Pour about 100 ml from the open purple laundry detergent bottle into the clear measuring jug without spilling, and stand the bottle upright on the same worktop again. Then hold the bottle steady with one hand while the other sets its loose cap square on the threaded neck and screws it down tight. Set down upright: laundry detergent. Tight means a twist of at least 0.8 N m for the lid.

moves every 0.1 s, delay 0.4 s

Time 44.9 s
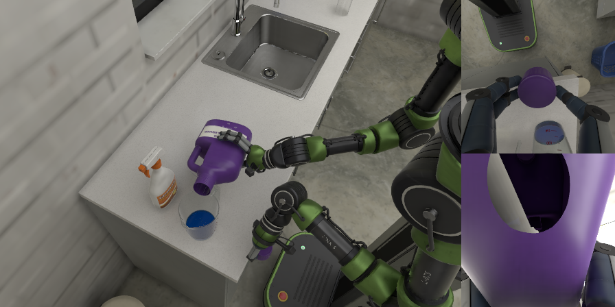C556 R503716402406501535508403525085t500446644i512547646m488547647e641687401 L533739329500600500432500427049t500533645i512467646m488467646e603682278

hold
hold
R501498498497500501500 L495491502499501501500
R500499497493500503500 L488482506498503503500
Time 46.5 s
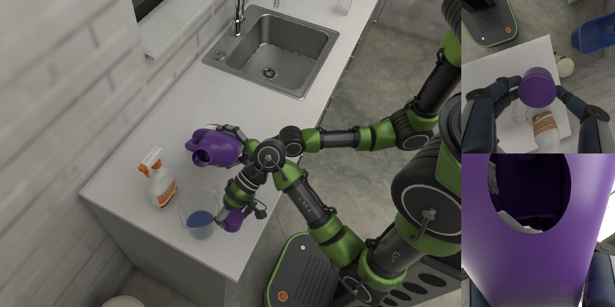C556 R499717410406503535521426563085t500446644i512547646m488547647e641687400 L509710342486598488422482440049t500533645i512467646m488467646e586687297

R479487528479502509500 L465463547500502501500
R474489515479502508500i500480499m500480499 L466465549501501500500
R468491500479502508500 L467467551502501499500i500521494
R464495489479502508500 L469468553503500499500
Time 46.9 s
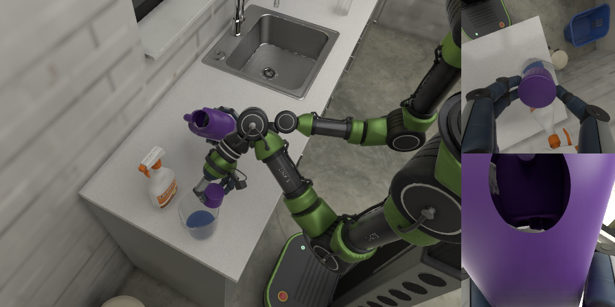C556 R496714426407503536528446579085t500446644i512548646m488548647e637688399 L496696355483597485421477443049t500533645i512467646m488467646e571686314

R461503479479501508500 L471470555504500498500
R460513472480501508500 L473472557505499497500
R465528473482501507500 L475473559505499496500
R472540477486501505500 L477473560506499496500
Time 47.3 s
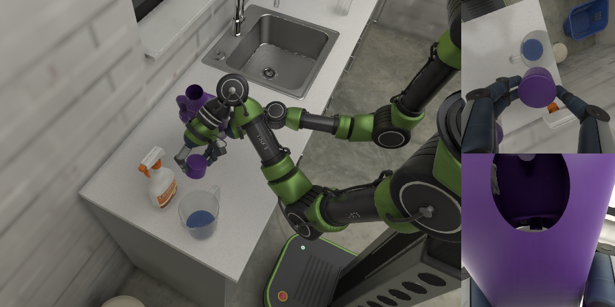C556 R487712432407503537535469589085t500447644i512548646m488548647e628687402 L484685371484598485420478444049t500533645i512467646m488468646e557680330

R482544485491501503500 L480474561506498495500
R490540490494500502500 L483475561507497494500
R496530495 L487478561507496494500
R500521497499500501500t500530498i500478498m500478498 L491484557507496493500
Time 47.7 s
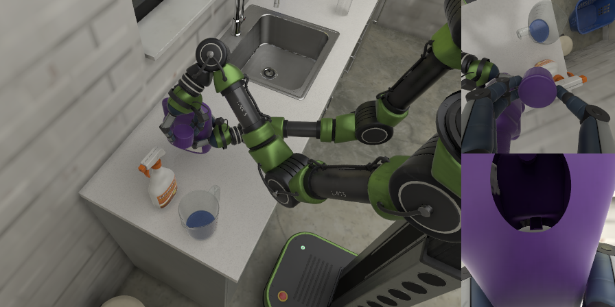C556 R473720423408503538538494592085t500447644i512549647m488549647e611685404 L474676393488599490420484442049t500533645i512467646m488468646e543666350

R501514498 L496498545506497495500
R501509498 L499512531505497496500
R501504498500500500500 L500521517
L501521508
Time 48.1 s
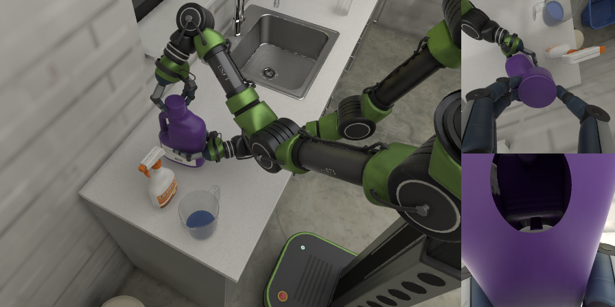C556 R470733421408504538538500592085t500448644i512549647m488549647e599681405 L469669413496600496421494439048t500533645i512467646m488468646e535649363

L501515502
hold
L501503499
hold
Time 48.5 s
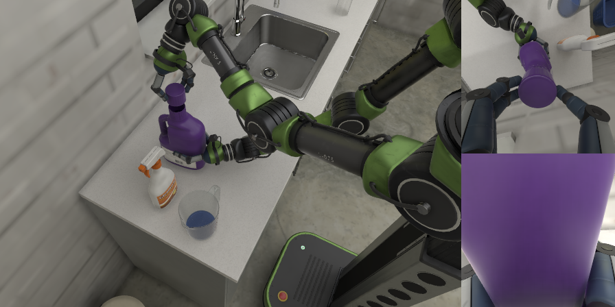C556 R469735421408503538538500592085t500448644i512550646m488550647e595679405 L469673421499600499423499437048t500533645i512467646m488468646e533643367

hold
L500499499
hold
hold
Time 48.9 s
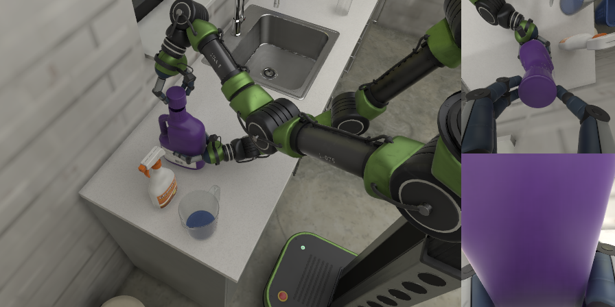C556 R469735421408503538538500592085t500449644i512550646m488550647e595679406 L469676422499600500423499436048t500533645i512467646m488468646e533644366

L500500498
L499502498
L498504497
L498505498
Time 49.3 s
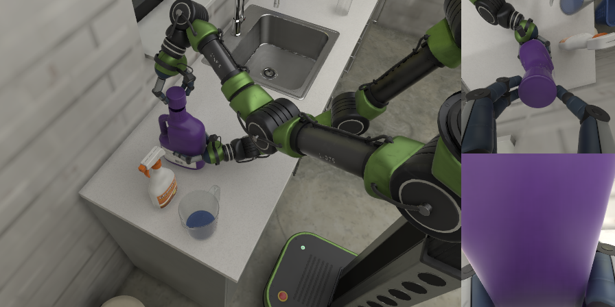C556 R469735421408503538538500592085t500449644i512550646m488550647e595679406 L469676422499600500423499436048t500533645i512467646m488468646e533644366

L499505498
L500505498
L501506498
L501506498
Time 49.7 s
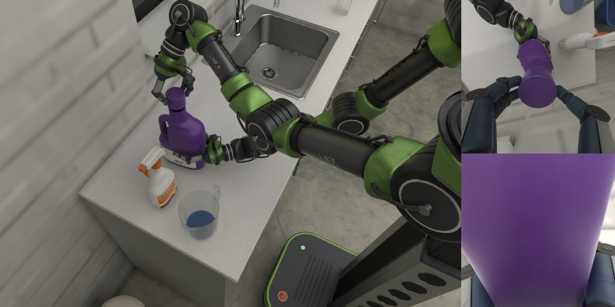C556 R469735421408503538538500592085t500449644i512550646m488550647e595679406 L468677422499600500423499436048t500533645i512467646m488468646e533644366

L501506499
L501506499
L501506499
L501508499
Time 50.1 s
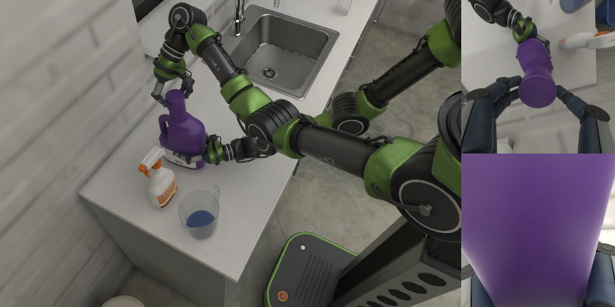C556 R469735421408503538538500592085t500449644i512550646m488550647e595679406 L468679422499600500423499436048t500533645i512467646m488468646e533644366

R501497499 L501499499t500477494i500518495
hold
R501497499500500500500
hold
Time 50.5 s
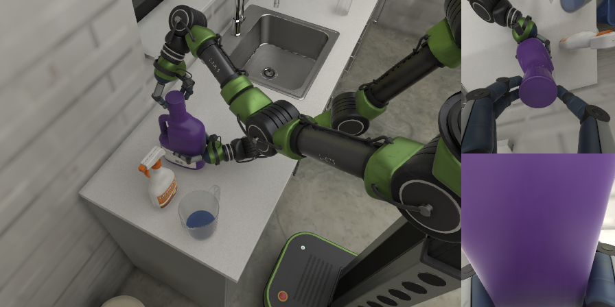C556 R469735421408503538538500592085t500449644i512550646m488550647e595679406 L468681422499600500423500436048t500534645i512468645m488469645e533644366

hold
R501497499
L501499498500500500500
L500500499
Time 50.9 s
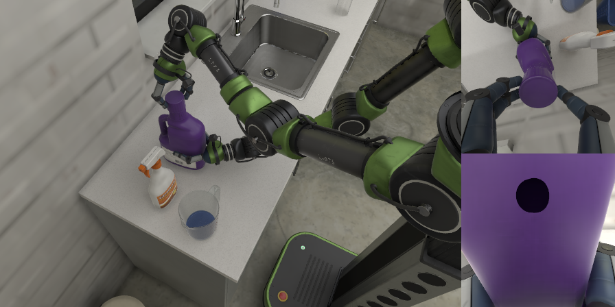C556 R469735421408504538538500592085t500449644i512550646m488550647e596679406 L468680422500600500423500436048t500534645i512468645m488469646e533644366

L499501499
L499501497
L501501496
L503501495
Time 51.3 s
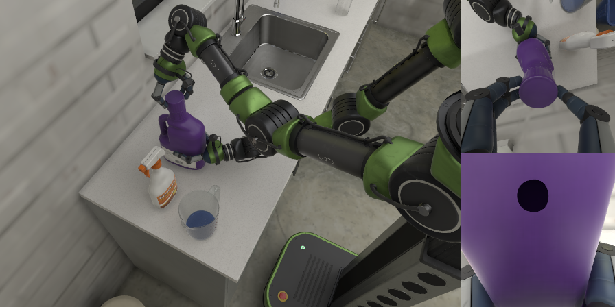C556 R469735421408504538538500592085t500449644i512550646m488550647e596680405 L468680422500600500423500437048t500534645i512468645m488469646e533644366

L504501496
L505501497
L505501499t500475494i500518497m500517496
L504501500
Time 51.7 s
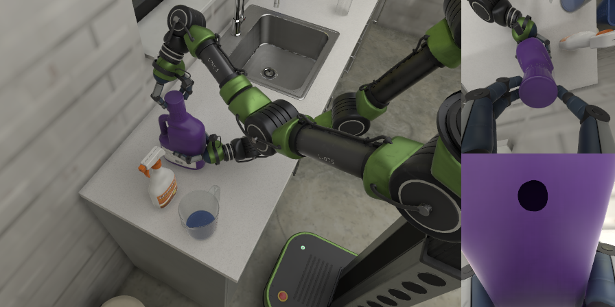C556 R469735421408504538538500592085t500449644i512550646m488550647e596679405 L467680422500600500423500437048t500534645i512468645m488469646e533644366

L503501501
L500500502
L499499501
L498498500
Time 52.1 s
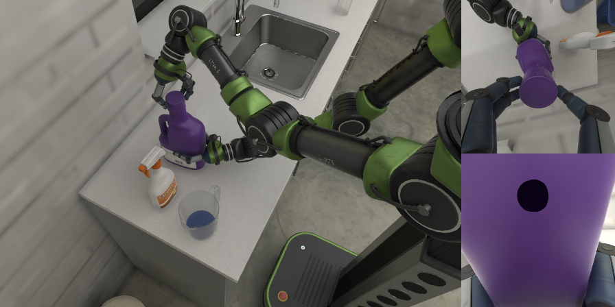C556 R469735421408504538538500592085t500449644i512550646m488550647e596680405 L468681421500600500423500436049t500534645i512468646m488468646e533645365

L499498498
L500498497
L502499497
hold
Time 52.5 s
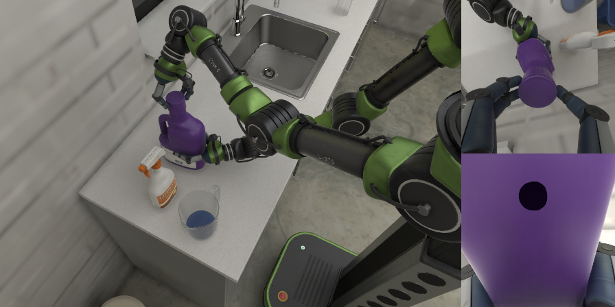C556 R469735421408504538538500592085t500449644i512550646m488550647e596680405 L468681422500600500423500436049t500533645i512467646m488468646e533644366

hold
hold
hold
L501501498
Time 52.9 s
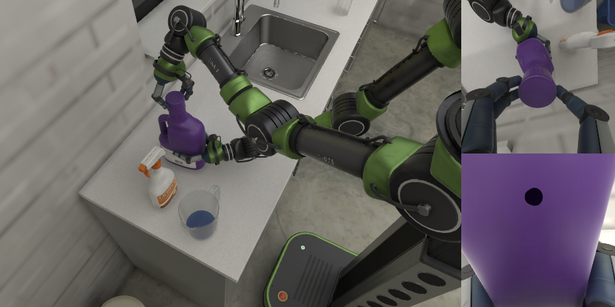C556 R469735421408504538538500592085t500449644i512550646m488550647e596680405 L468681422500600500423500436048t500533645i512467646m488468646e533644366

L501503498
L502505498
L502506499
L502506499
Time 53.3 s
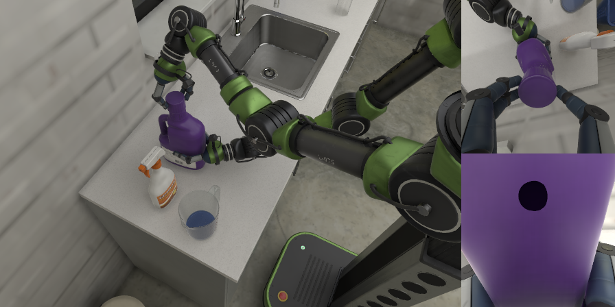C556 R469735421408504538538500592085t500449644i512550646m488550647e596680405 L468681422500600500423500436048t500533645i512467646m488468646e533645366

L501506499
L501506498
L501506498
L501506498
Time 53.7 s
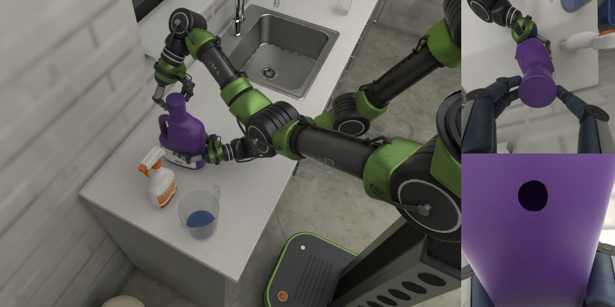C556 R469735421408504538538500592085t500449644i512550646m488550647e596679405 L468683422500600500423500436048t500533645i512467646m488468646e533645365

L501506499
Rt500528497i500476498m500476498 L501506499
L501506499
L502506498
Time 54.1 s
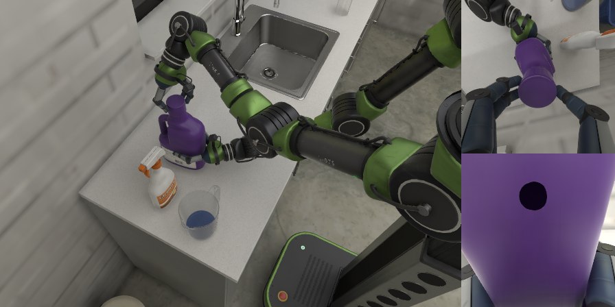C556 R469735421408504538538500592085t500449644i512550646m488550647e596679405 L468685422500600500423500436048t500533645i512467646m488468646e533646365

L502506498
L502506498
L501506499
R502496499500500500500 L501499499
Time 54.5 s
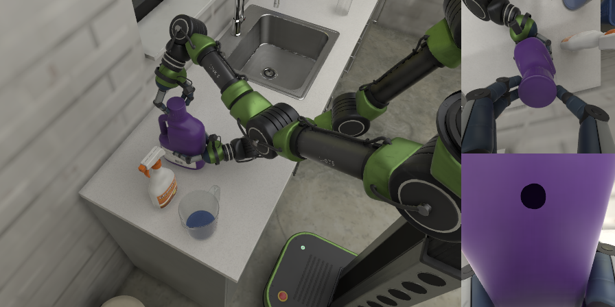C556 R469735421408504538538500592085t500448644i512550646m488550647e596679405 L468687422500600500423500436048t500533645i512467646m488468646e534646365

hold
R501496499
hold
hold
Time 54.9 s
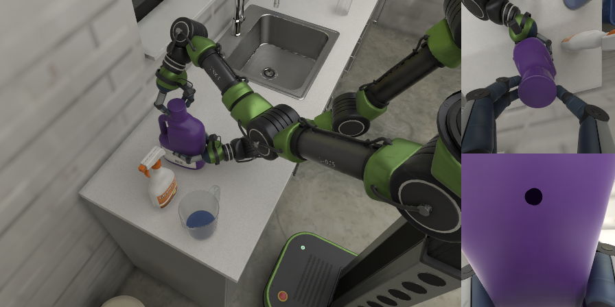C556 R469735421408504538538500592085t500448644i512550646m488550647e596679406 L468689422500600500423500436048t500533645i512467646m488468646e534647365

L502499498
L502499498500503500500
L502500499500518500500
L502500500500535500500
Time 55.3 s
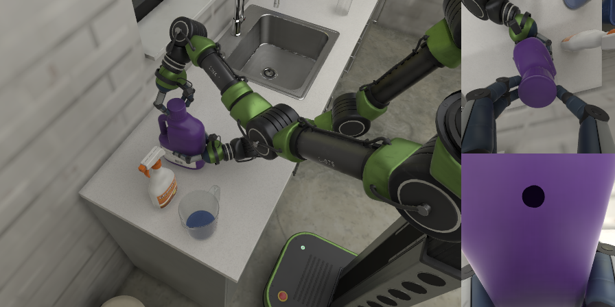C556 R469734421408504538538500592085t500448644i512550646m488550647e596680405 L468688422500600500423500436049t500533645i512467646m488468646e534646365

L503500500500549500500
L503500500500556501500
L502500499500558501500
L502500499500558501500
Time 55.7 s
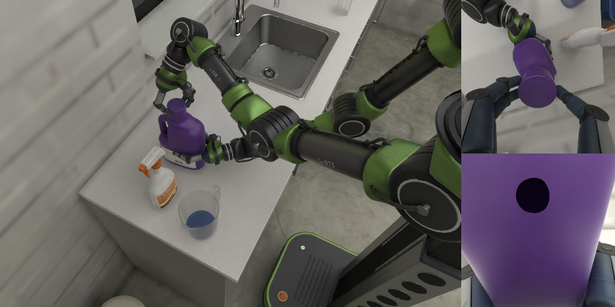C556 R469734421408504538538500592085t500448644i512550646m488550647e596680405 L468688422500600500417500444049t500533645i512467646m488468646e534647364

L502500499501558500500
L502500499501556500500
L501500499501541500500
L501500499501524501500
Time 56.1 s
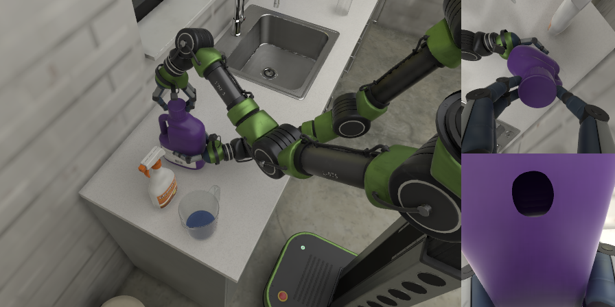C556 R469734421408504538538500592085t500448644i512550646m488550647e596680405 L468688422500600499400500500048t500533645i512467646m488468646e538656358

hold
hold
hold
hold
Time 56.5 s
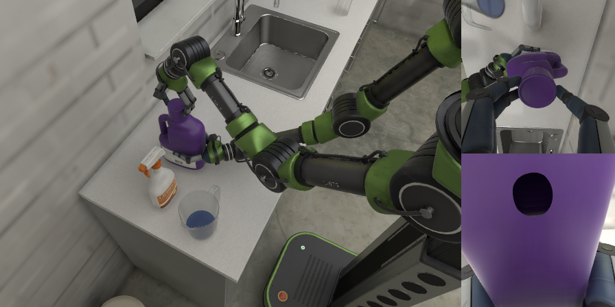C556 R469734421408504538538500592085t500449644i512550646m488550647e596680405 L468689422500600499415500552048t500533645i512467646m488468646e538661352

Lt500488497i500510498m500509498
Lt500501500i500501500m500501500
Lt500502500i500499500m500499500
Lt500503500i500498500m500498500
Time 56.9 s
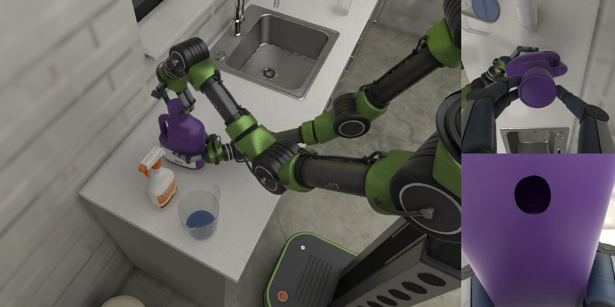C556 R469734421408504538538500592085t500448644i512550646m488550647e596680405 L468689422500600500418500557048t500533645i512467646m488468646e538662351

Lt500503500i500497500m500496500
Lt500506500i500495500m500495500
Lt500505500i500494500m500495500
Lt500503500i500496500
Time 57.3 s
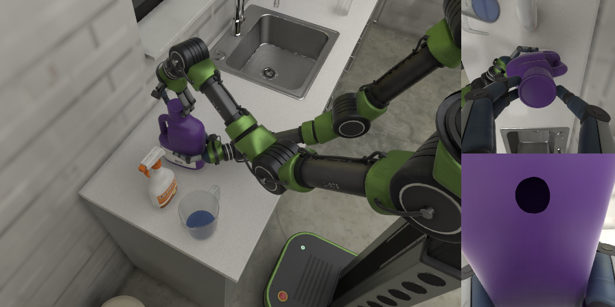C556 R469734421408504538538500592085t500448644i512550646m488550647e596680405 L468689422500600500418500557052t500535645i512465646m488466646e538662351

Li500499501m500499501
hold
L503499499500490500500i500501500
L503499498500472500500i500501500
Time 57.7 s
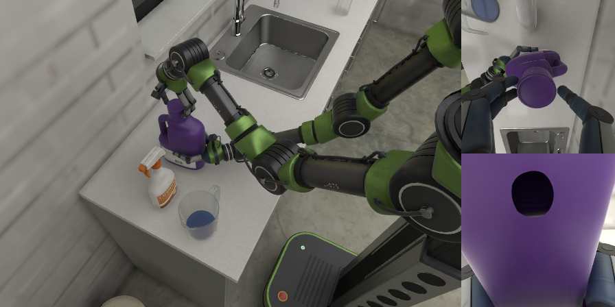C556 R469735421408504538538500592085t500448644i512550646m488550647e596680405 L468689422500600500418500557063t500541645i512460646m488461646e538662351

L503498498500455500500
L503498498500445500500
L502498499500441501500
L502498499500440501500
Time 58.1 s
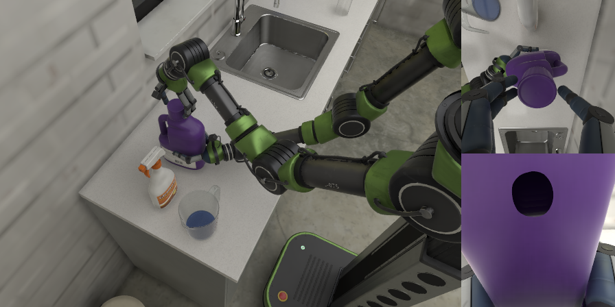C556 R469735421408504538538500592085t500448644i512550646m488550647e596680405 L468689422500600500415500553063t500541645i512460647m488461647e538662351

L501498499500440501500
L501498499499440501500
L501498499499440501500
L501498499499440501500
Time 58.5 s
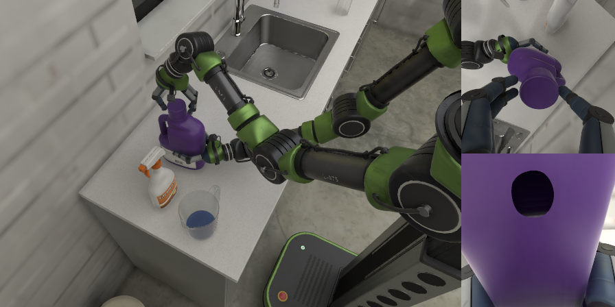C556 R469735421408504538538500592085t500448644i512550646m488550647e596680405 L469689422501600500400501497063t500541645i512460647m488461647e538658356

L502497498499450501500
L502497497499467501500
hold
hold
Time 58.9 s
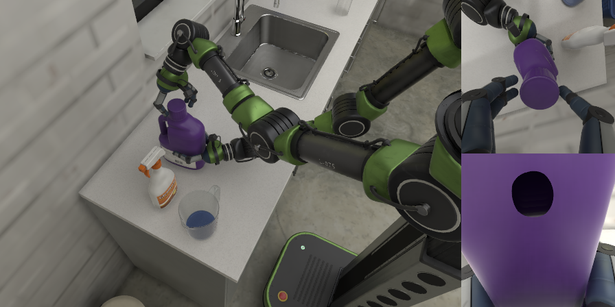C556 R469735421408504538538500592085t500448644i512550646m488550647e596680405 L469689422500600500424501435063t500541645i512460647m488461647e535648364

hold
hold
Lt500496500i500504500m500504500
Lt500495500i500505500m500505500
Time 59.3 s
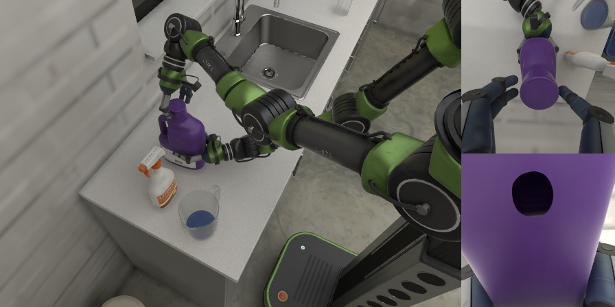C556 R469735421408504538538500592085t500448644i512550646m488550647e596680405 L468689422499600499452499412063t500541645i512460647m488461647e531639368

Lt500495500i500505500m500505500
Lt500499500i500505500m500505500
Lt500501500i500505500m500505500
Li500505500m500506500
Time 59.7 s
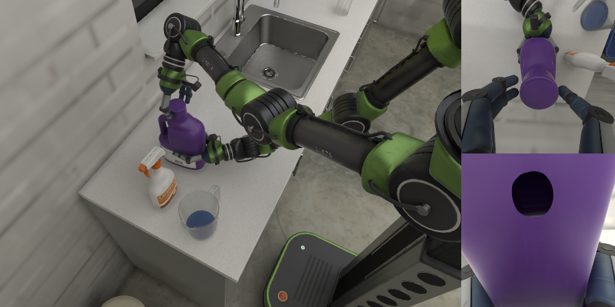C556 R469735421408504538538500592085t500448644i512550646m488550647e596680405 L468689422500600499452499412060t500539645i512462647m488462647e531638369

Li500505500m500500499
Li500505500
Lt500495499i500503499m500504499
Lt500485497i500510498m500512498
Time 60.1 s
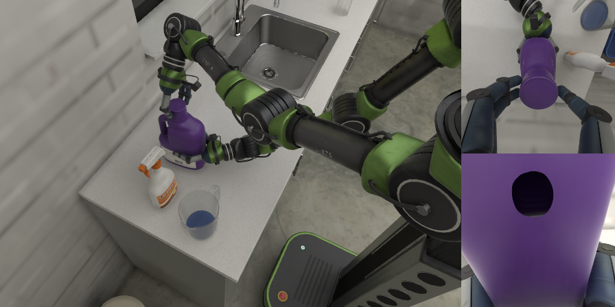C556 R469735421408504538538500592085t500448644i512550646m488550647e596680405 L468689422500600499452499412054t500538646i512467647m488467647e531638369

Lt500476494i500516495m500519496
Lt500475494i500519495m500519496
L502498498501503500500i500519495m500520495
L502498499501519500500t500476494i500519495
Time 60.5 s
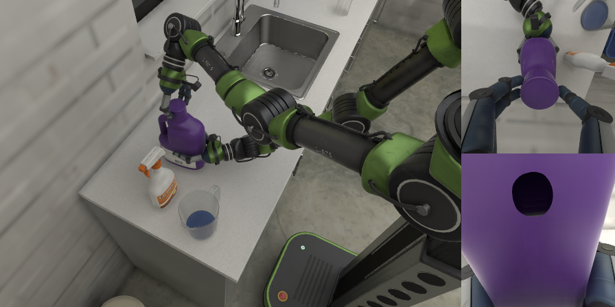C556 R469735421408504538538500592085t500448644i512550646m488550647e596680405 L468689422500600499452499412051t500537645i512469647m488469646e531638369

L502498499500537500500
L502498498500551500500
L502498498500557500500
L502498498500559500500
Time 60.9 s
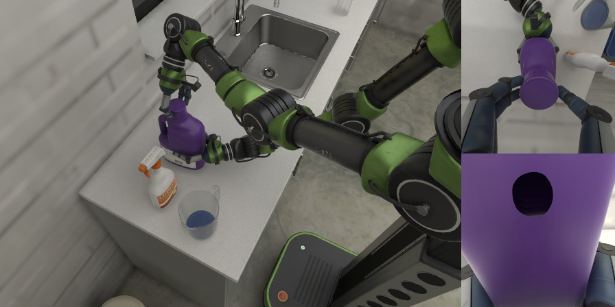C556 R469735421408504538538500592085t500448644i512550646m488550647e596680405 L468689422500600500451500413049t500536645i512470646m488469646e531638368

L502499498500560501500
L502499498500561501500
L501499498501561501500
L501499498501560500500
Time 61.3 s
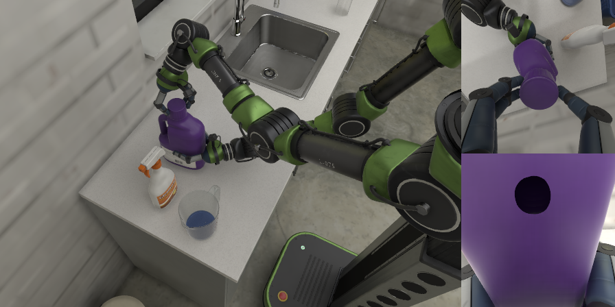C556 R469734421408504538538500592085t500448644i512550646m488550647e596680405 L469689422501600500410501457049t500536645i512470646m488469646e536651362

L501498498501557500500
L501498498501542501500
L501498499
hold
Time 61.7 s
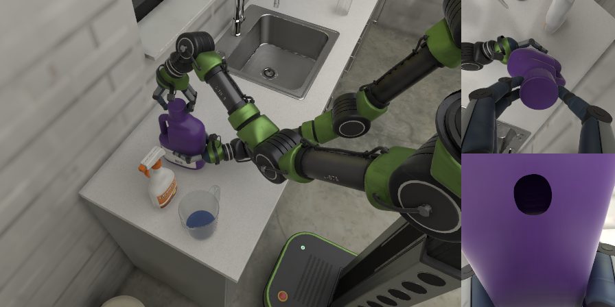C556 R469734421408504538538500592085t500449644i512550646m488550647e596680405 L469689422501600499403501523049t500536645i512470646m488469646e539660354

hold
hold
hold
Lt500488498i500510498m500511498
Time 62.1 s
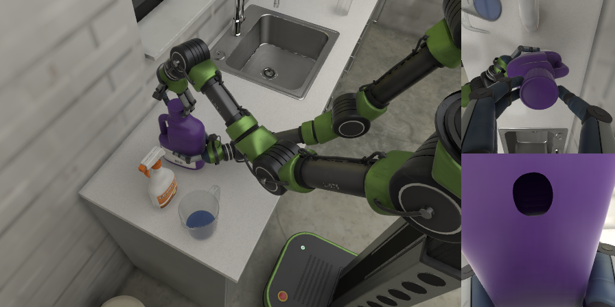C556 R469734421408504538538500592085t500449644i512550646m488550647e596680405 L468689422500600500417500556049t500536645i512470646m488469646e538662351

Lt500499500i500501500m500501500
Lt500501500i500499500m500499500
Lt500503500i500497500m500497500
Lt500503500i500497500m500497500
